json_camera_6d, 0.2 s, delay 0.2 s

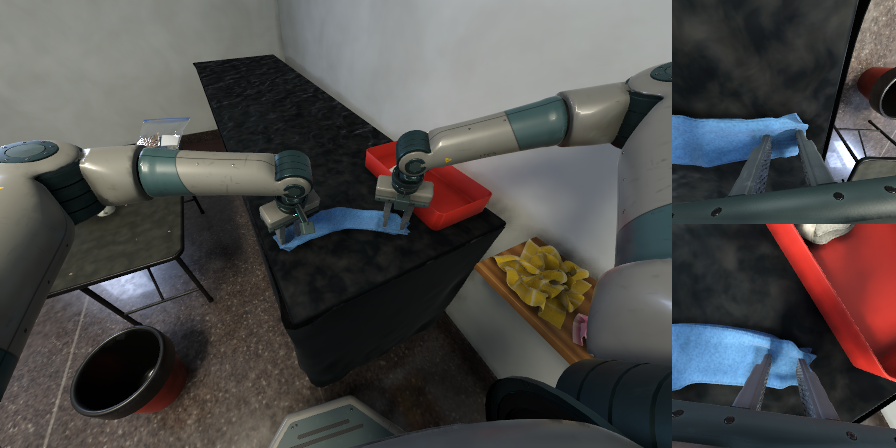R 169 -3 706, 4 54 84, 97 17 -16, 39. L -130 31 671, -19 47 86, -80 43 -41, 38. Base. Head -14 46. Camera 524, 0 -69 -72
{"right": {"position": [0.169, -0.003, 0.706], "rotation": [0.229, -0.824, 0.518, 0.973, 0.170, -0.158], "gripper": 0.039}, "left": {"position": [-0.130, 0.031, 0.671], "rotation": [0.568, 0.768, -0.297, -0.801, 0.432, -0.413], "gripper": 0.038}, "base": [0.000, 0.000, 0.000], "head": [-0.251, 0.799]}

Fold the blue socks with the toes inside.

{"right": {"position": [0.174, -0.017, 0.688], "rotation": [0.228, -0.824, 0.519, 0.972, 0.166, -0.164], "gripper": 0.039}, "left": {"position": [-0.132, 0.015, 0.652], "rotation": [0.568, 0.766, -0.300, -0.800, 0.429, -0.418], "gripper": 0.039}, "base": [0.000, 0.000, 0.000], "head": [-0.250, 0.799]}
